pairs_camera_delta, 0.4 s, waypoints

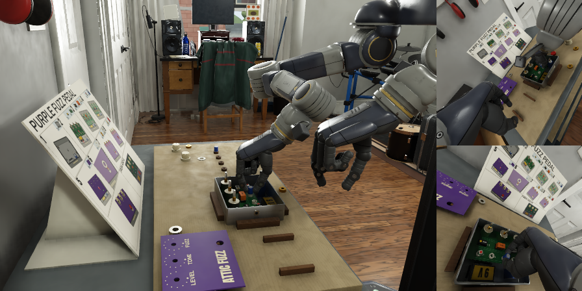R 75 96 776, -4 93 35, -98 -10 14, 0, tips 15 36 123, 17 58 125, 7 45 63, -10 43 56, -22 42 51. L 188 56 547, -4 94 35, 96 12 -23, 12, tips 15 -28 125, 15 -66 126, 6 -44 74, -10 -40 66, -21 -39 60. Base. Camera 405, 1 -94 -34

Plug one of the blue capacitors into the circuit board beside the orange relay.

R: position x=+1 y=+6 z=+3 rotation rx=-0.3 ry=+0.2 rz=-0.6 thumb thumb_x=+2 thumb_y=+14 thumb_z=-5 index index_x=+2 index_y=-17 index_z=-6 ring ring_x=+0 ring_y=+0 ring_z=+0 little little_x=+1 little_y=-1 little_z=+0 | L: position x=+0 y=+0 z=+0 grip=+1 thumb thumb_x=+0 thumb_y=+1 thumb_z=+0 index index_x=+0 index_y=+0 index_z=+0 middle middle_x=+0 middle_y=+0 middle_z=+0 ring ring_x=+0 ring_y=+0 ring_z=+0 little little_x=+1 little_y=+0 little_z=+0 | base forward=-1 left=+0 turn_left=+0.0
